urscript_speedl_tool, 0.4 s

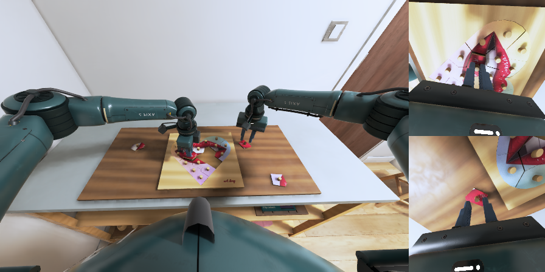R 190 439 434, 0 100 0, -94 0 34, 27. L -61 444 358, 0 100 0, 17 0 99, 11. Base. Camera 497, 0 70 72, 100 0 0

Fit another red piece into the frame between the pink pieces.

speedl(in_tool([0.001, 0.001, 0.052, 0.00, 0.00, 0.00]), a=5) # right
rq_move(193) # right
speedl(in_tool([0.001, -0.001, 0.030, 0.02, 0.00, 0.00]), a=5) # left
rq_move(255) # left
set_base([0.000, 0.000, 0.000])
